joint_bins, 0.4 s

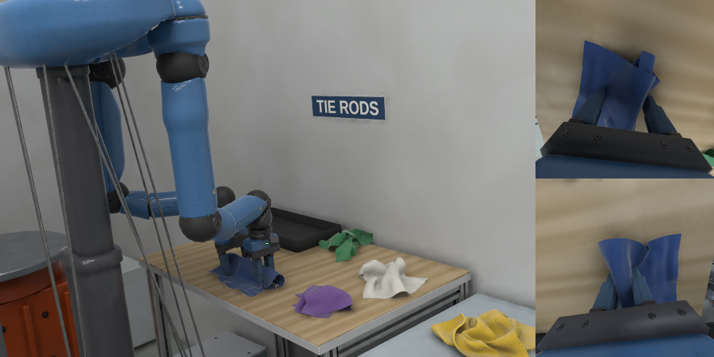R joints -29 -7 96 0 -89 -60, 352 -66 878, 0 -1 -100, -100 2 0, 27. L joints -30 -11 99 -3 -83 -61, 351 72 878, 11 0 -99, 99 -2 11, 68. Torso joints 845. Base. Camera -632 -1452 1544, 58 78 -22, 79 -61 -9

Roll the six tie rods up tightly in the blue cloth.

128 128 128 128 128 128 56 127 126 130 129 128 130 204 128 128 128 128
